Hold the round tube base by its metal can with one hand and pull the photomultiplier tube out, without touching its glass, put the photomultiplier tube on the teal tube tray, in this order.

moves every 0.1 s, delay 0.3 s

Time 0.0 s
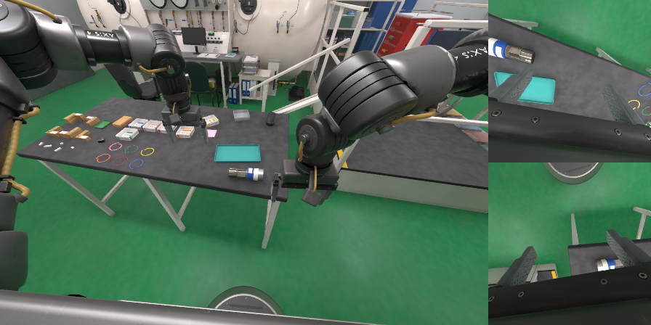C546 R536597309500600500400500507110e595511312 L451596369500600500400500506110e413512322

hold
B505500494
B517500479
L502501502 B532499460
R503502505 B542498447
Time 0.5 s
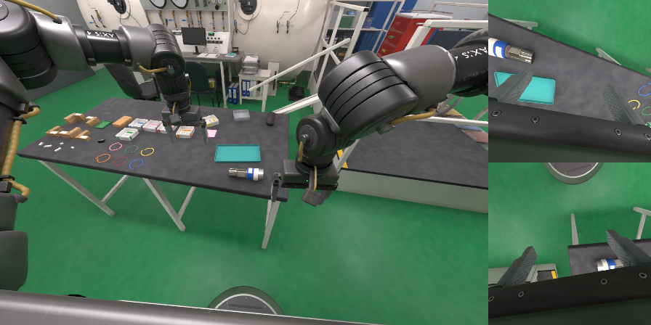C546 R536597309500600500400500507110e595511312 L451596369500600500400500506110e413512322

R505503507 B545498444
L503501503 B541498450
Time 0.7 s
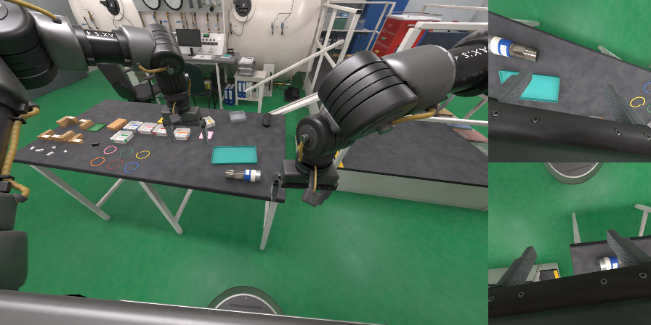C546 R536596309500600501400500507110e594511314 L451595369500600501400500506110e412512321

B529499464
B513500484
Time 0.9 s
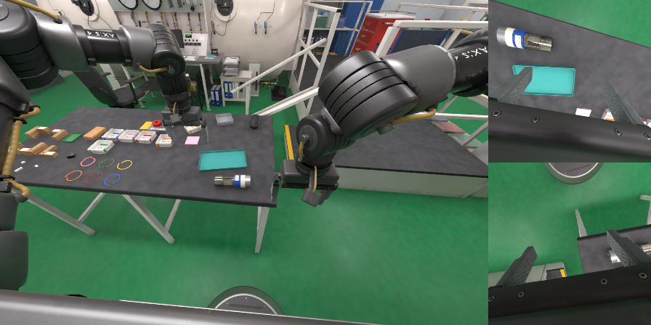C546 R536596309500600500400500507110e593511312 L452596369500600500400500507110e411512318

R496497491 L495496491
hold
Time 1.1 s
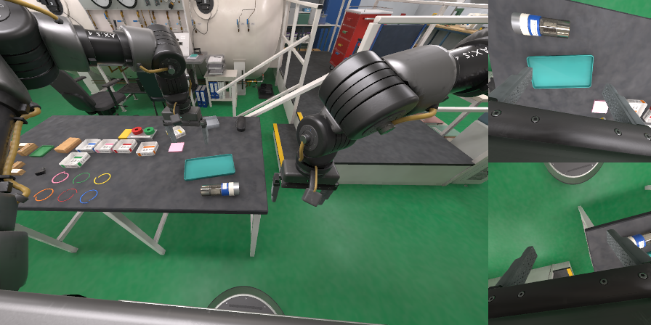C547 R536597308500600499400500507110e593511309 L451596368500600499400500506110e410512316

hold
hold
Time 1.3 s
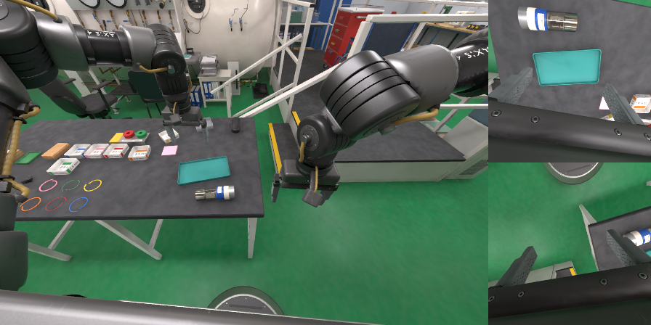C547 R536597307499600499400499507110e594511308 L451596367499600499400499506110e412511318

hold
hold
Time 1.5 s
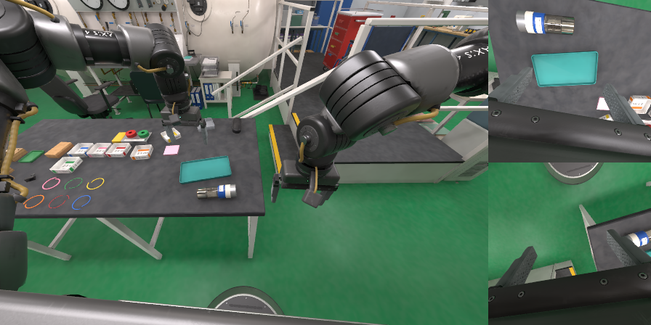C546 R536596309500600500400500507110e596511313 L451595369500600500400500506110e413511323

hold
L498497495
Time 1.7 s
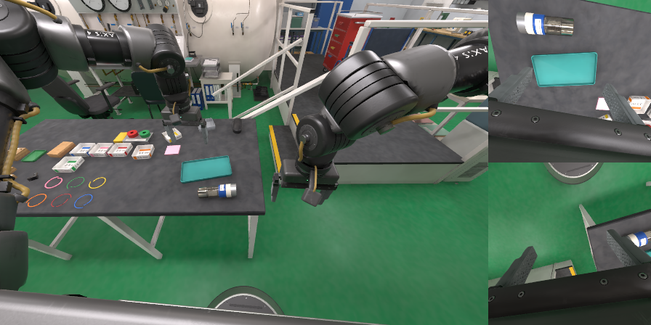C546 R536596309500600500400500507110e595511313 L451595369500600500400500506110e413512323

hold
hold
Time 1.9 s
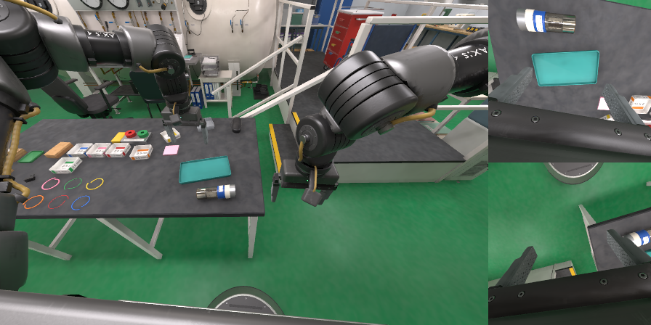C546 R536597308500600499400500507110e594511311 L451596368500600499400500506110e412512320

R499504505498502500474 L503504501500502500474
R496507508496506500500e496501502 L504506499500505500500
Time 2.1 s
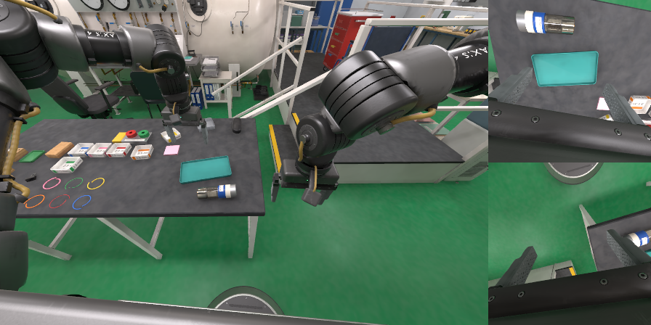C546 R536596309500600500400500507110e595511313 L451595369500600500400500506110e413512323

R491510511494510501500e494502503 L506510495501510500500
R487513514492514502500e493508506 L508513492502513500500
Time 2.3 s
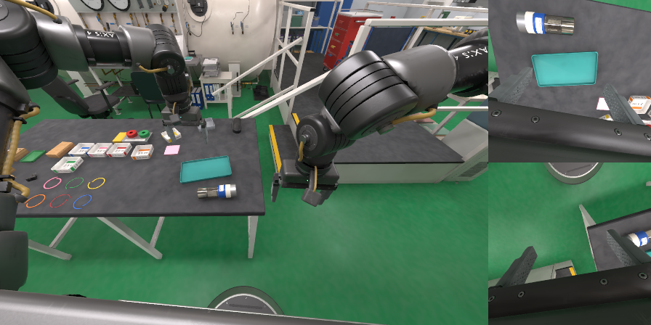C546 R536597309500600500400500507110e595511312 L451596369500600500400500507110e413512322

R484516517490516503500 L510516491503516499500
R484518520490518503500 L512518492503518499500
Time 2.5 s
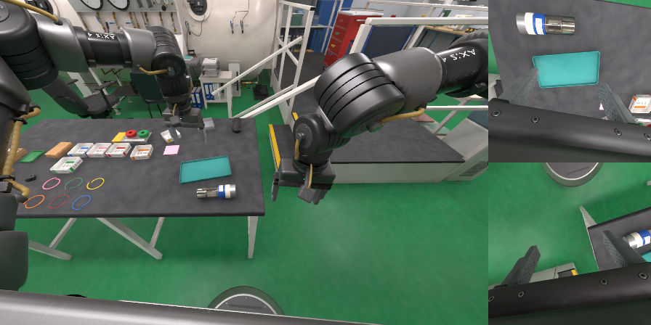C546 R535598310500600496401500512092e594512312 L452597368500600500401500511086e412512322

R484518521490518504500 L512519492502518499500
R483518521490518504500 L513519491502518499500
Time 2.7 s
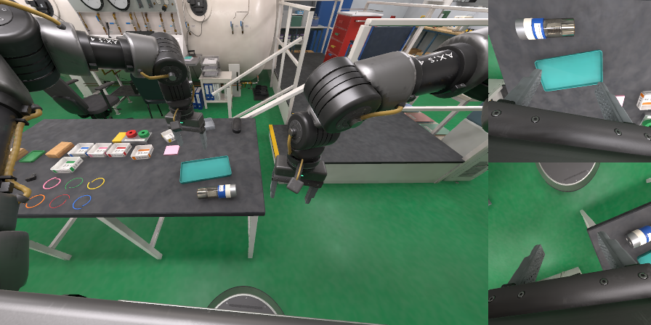C546 R532601314498600491402500522084e593513314 L454600367500600502402500520084e413513323

R483518520490518505500 L512518490502518498500
R482517519491518505500 L512518490503518498500
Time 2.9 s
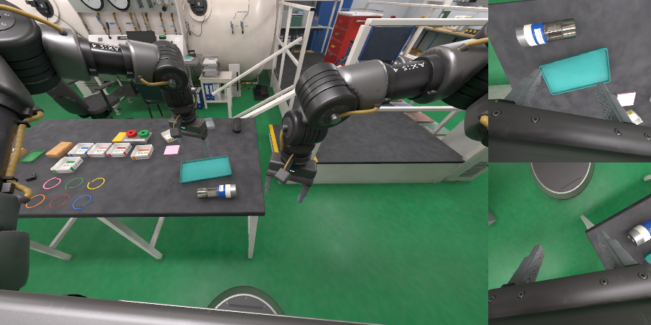C546 R529604317494599484406500533084e592517316 L456603365501600504405500533084e412514323

R482517520492518506500 L512518490503518498500
R482517521492518507500 L513518490502518499500e502506503
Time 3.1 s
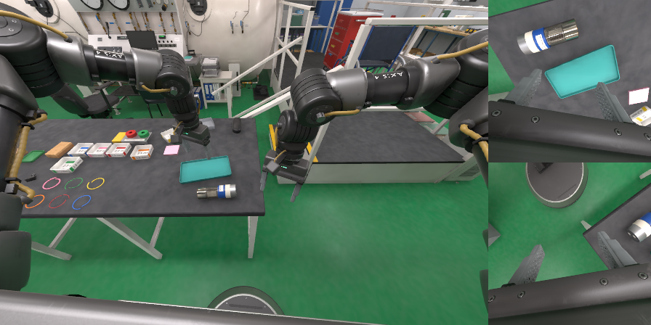C546 R525608321489597478410500545084e591522318 L459607363502600505410500544084e411516323

R482518521492518508500 L513518490502519498500e503506503
R483518521492518508500 L513518490502519498500
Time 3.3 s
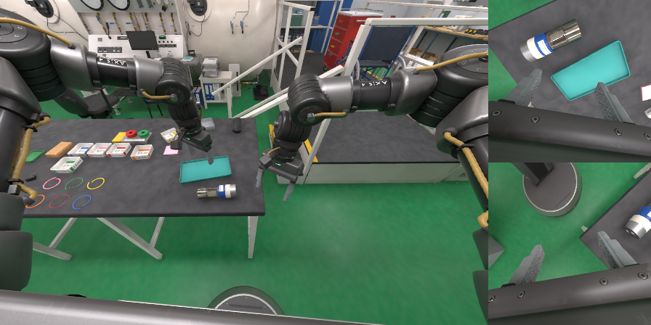C546 R522611325483595473417501555084e590528320 L461611362504600506416500554084e411518324

R482517522493518508500 L512519490502518498500
R481516522494518509500 L512519490502518498500
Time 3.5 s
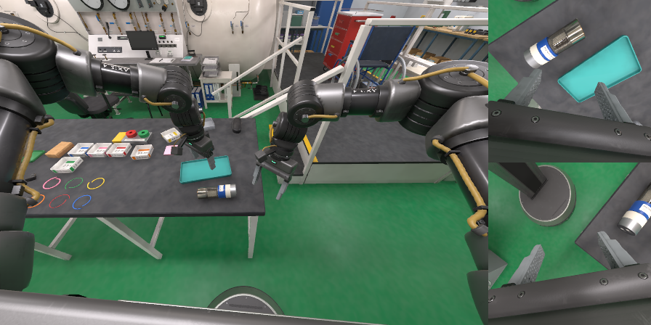C546 R518615329475592470424500565084e590533322 L464614360506600507424500565084e411519325

R481517523494518509500 L512519490501518498500
R482517523495518510500 L512518491501518497500
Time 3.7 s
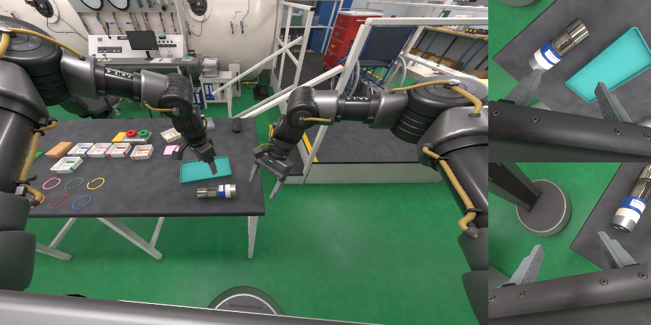C546 R515618333467589469432501574084e590539323 L466618358508599508433500574084e411520326

R483517522495518510500 L510518492501518497500
R484517520496518510500 L508518493501518497500
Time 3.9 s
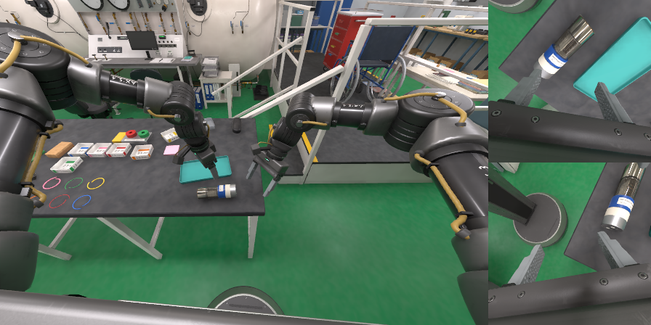C546 R511621338458585470442500581084e590545323 L468622356510599508442500582084e412523327

R485518518496518511500 L506518494501518498500
R487520516497518511500 L506518495501518497500e501510503
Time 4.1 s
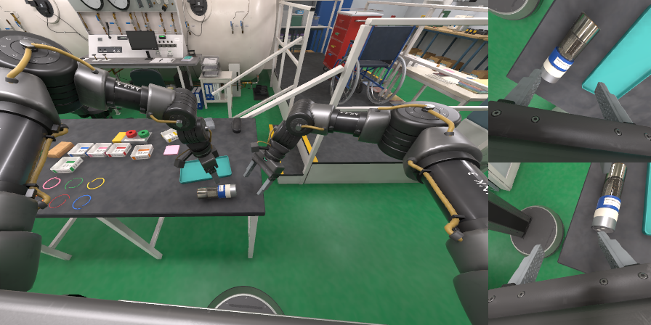C546 R508625342449581472452500588084e591551323 L471625354513599507453500588084e412525327

R489521514498518511500 L506518495501517497500
R490519513499517510500 L505516496501516498500
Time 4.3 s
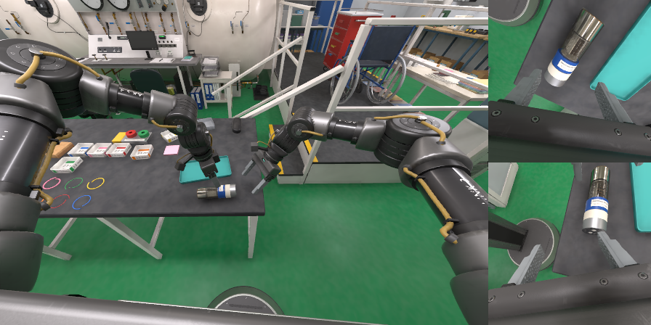C546 R504628346441577476463501593084e592557323 L472629353516599506464500593084e412528328

R493514510499513508500 L503512497500512498500
R495509506499509506500 L502508498500508499500
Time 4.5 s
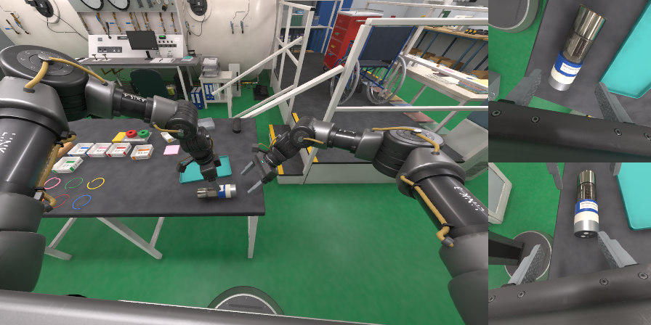C546 R502632349433572482474501597084e595565322 L473633352518598504476500597084e412530329

R497504503 L500504499500504499500
hold
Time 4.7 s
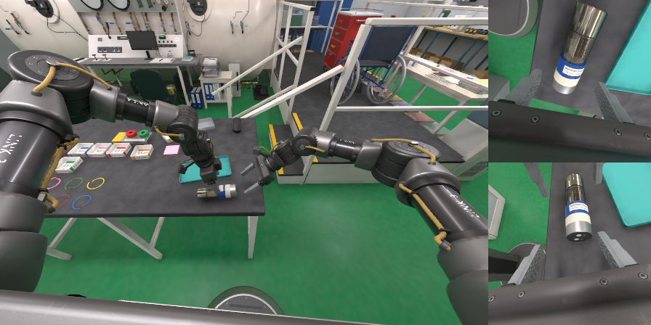C546 R500636352427567489485500599084e597572320 L474636351519598503486500599084e412532329

hold
hold
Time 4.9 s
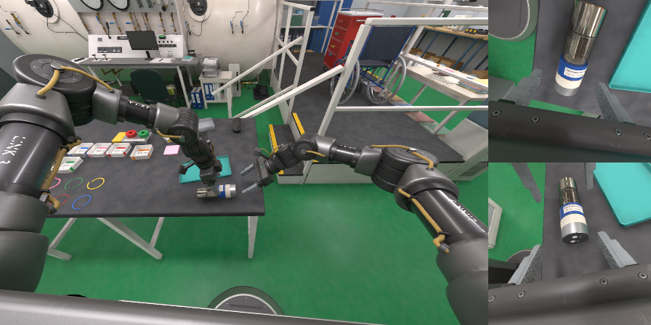C546 R499638353424565492490501600084e598576318 L474637351520598502490500600084e413534330

R496505500 L501506501
R492512501501501500500 L502514502
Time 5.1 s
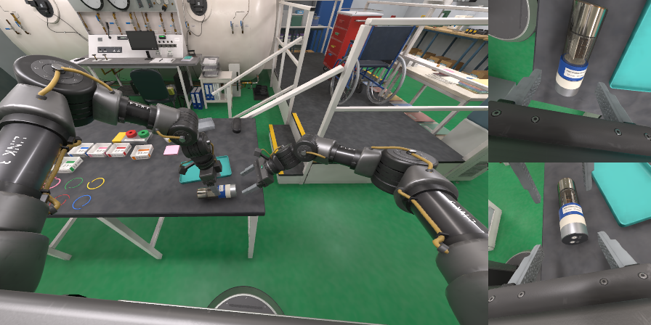C546 R499638353424564493491501600084e599577318 L474637351521598502491500600084e413534330

R486520502 L503524503500501500500e503524505
R482525502 L504530504e503531505
R479527501 L505532503
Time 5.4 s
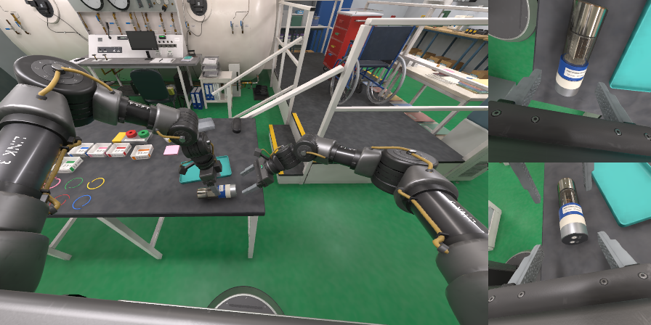C546 R499638353424564493491500600084e598577318 L474638351521598502491500600084e413534330

R481525500 L505529502
R486519499 L505521501
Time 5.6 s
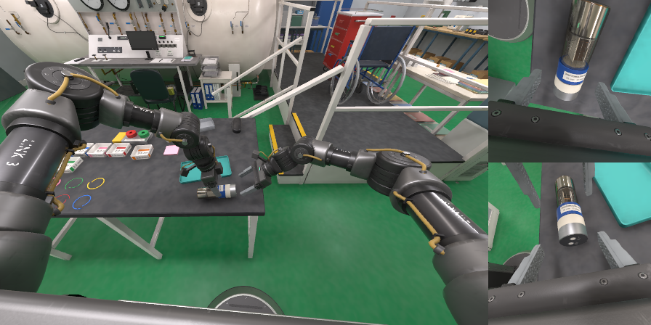C546 R497642354424564494492500600084e596579318 L475642352521598502491500600084e413538331

R491513499 L504515499
R495506499 L503507499
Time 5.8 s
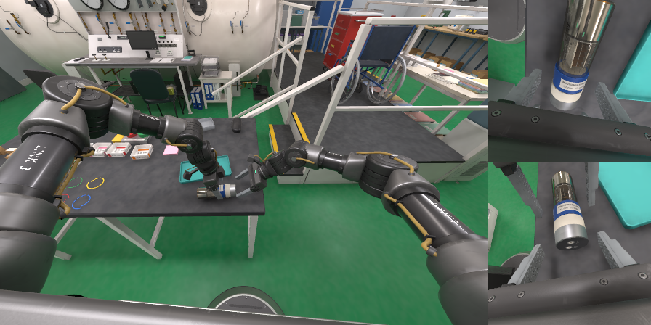C546 R493647354424564494491500600084e591582319 L476648352521598501492501600084e415544332

hold
hold
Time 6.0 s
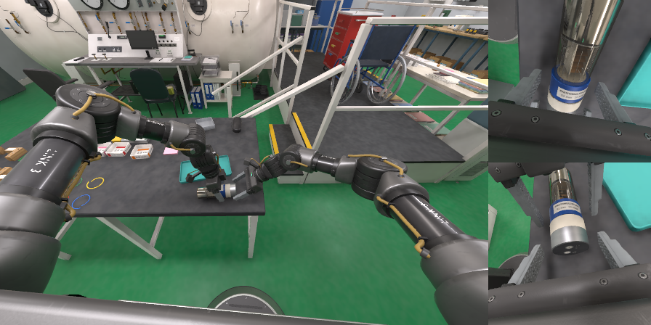C546 R490651353424564493491500600084e588585319 L477653352521598501492500600084e416548332

R500500500 L500500500
hold
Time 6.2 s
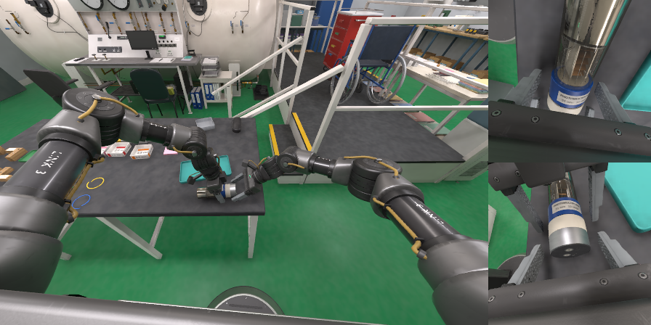C546 R488652354424564494491500600084e586586319 L478654352521598501492500600084e417549333

R500500500500501500460 L500500500500500500460
R500500500500501500460 L499500500500500500460
R500500500500500500460 L500500500500500500460
L500500500500500500460
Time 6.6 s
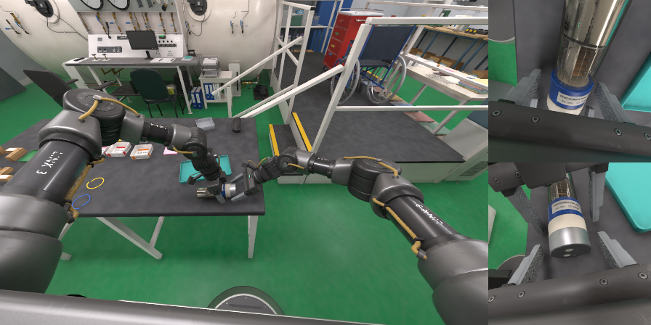C546 R488653353424564494492500600084e586586319 L478655352521598502492500600084e417550333

R500499500500500500460 L500500500500500500460
R500500500500500500460 L500500500500500500490
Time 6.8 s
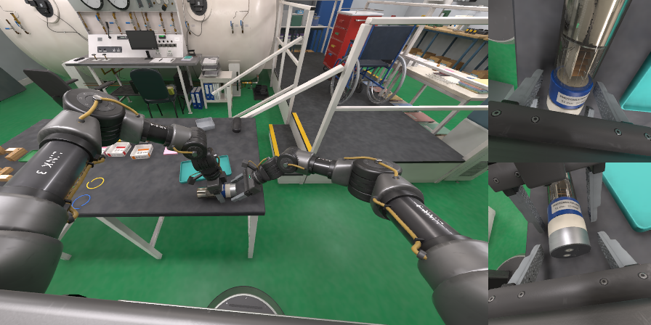C546 R488653353424564494492500600077e586586319 L477655353521598502492500600071e417550333

R500500500500500500490 L500500500500500500490
R500500500500500500490 L500500500500500500490
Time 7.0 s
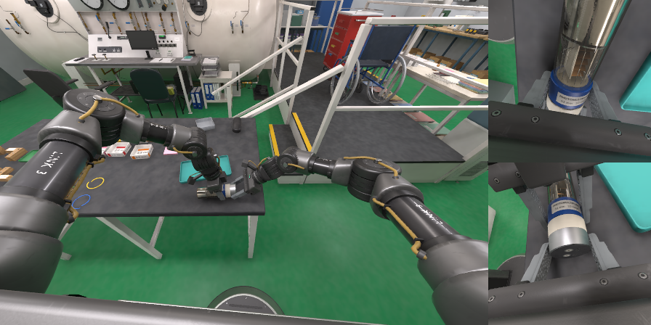C546 R488653354424564494492500600058e586586319 L478655353521598501492500600055e417550333

R500500500500500500490
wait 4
L495500499
L491500499
L488500499500498500500
L487500499500496500500
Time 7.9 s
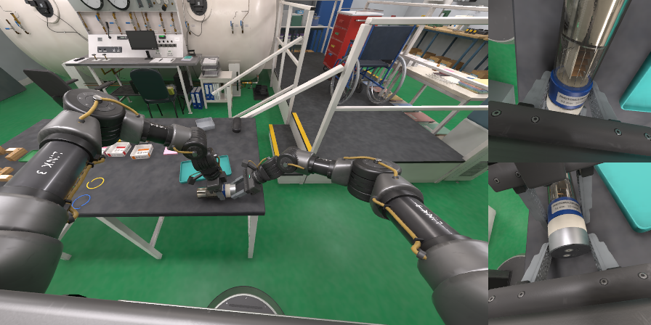C546 R488653354424564494492500600057e586586319 L478655353521598501492500600055e417550333

L488500499500495501500
L489500499500495501500
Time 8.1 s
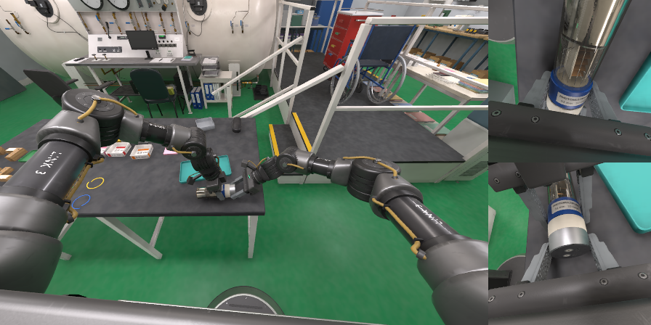C546 R487653353424564494492500600057e586586319 L477655352521598501492500600055e416550333

L490500500500499501500
L490500501500504502500
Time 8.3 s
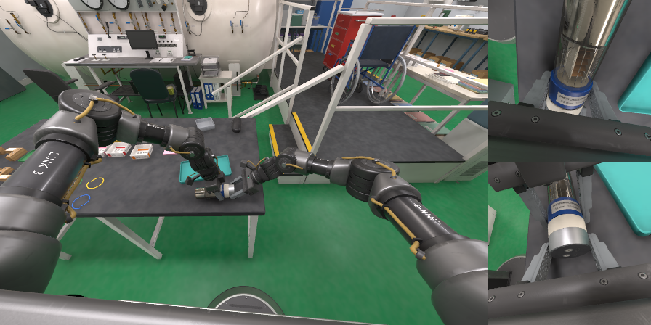C546 R486652353423564493491500600057e585586319 L476654352522598502491500600055e414550332

L490500501500508502500
L490500501500508502500e500495500
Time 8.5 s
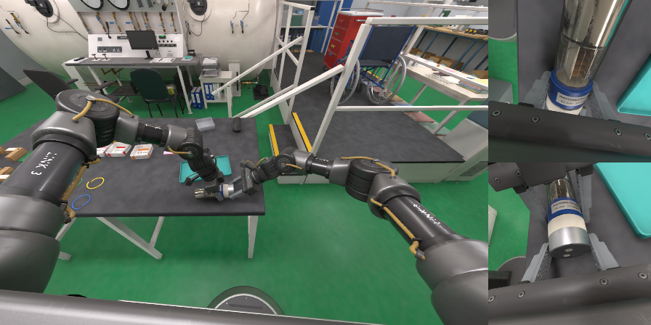C546 R486652353423563493491500600057e585586319 L475654352522598502488500599055e413550332

L491500500500502502500e499494500
L491500499500496502500
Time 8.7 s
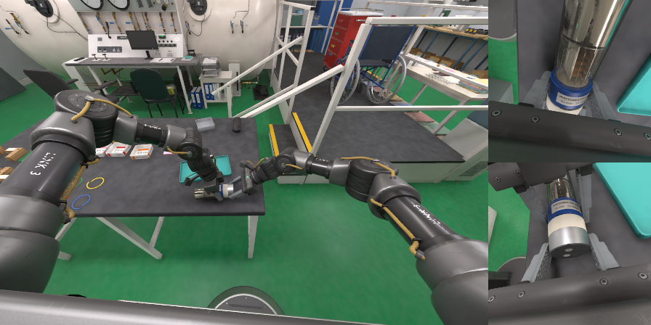C546 R486652353423563494492500600057e585586319 L475654352522597502490500600055e413550332

L490501498500492502500
L489500499500491502500
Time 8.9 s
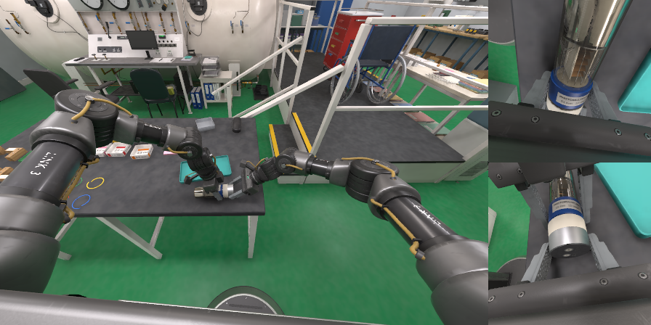C546 R486653353423563494492500600057e585587318 L475655352522597501496500600055e413550332

L489500500500496502500
L490500501500503502500
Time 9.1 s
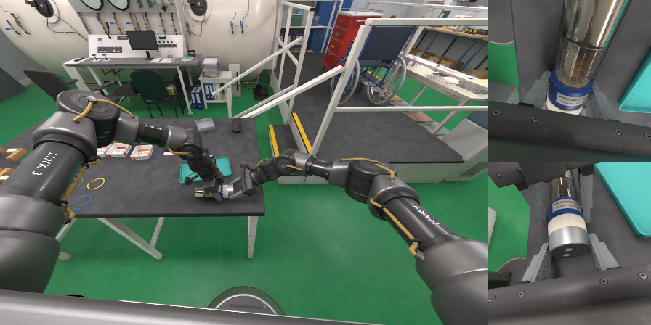C546 R486653353423563494491500600057e585587318 L475656352523597501494500600055e413550332

L490501501500507502500
L490500501500508502500e497500499
